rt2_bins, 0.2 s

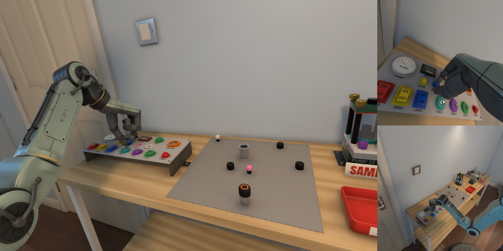R 473 300 69, 0 1 -100, 99 17 0, 5, tips 20 39 149, 21 72 149, 8 54 76, -13 52 67. Camera 244 -344 333, 57 74 -35, 76 -64 -12

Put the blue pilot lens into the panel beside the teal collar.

0 128 128 129 128 128 128 245 128 128 128 128 129 129 128 128 128 128 128 128
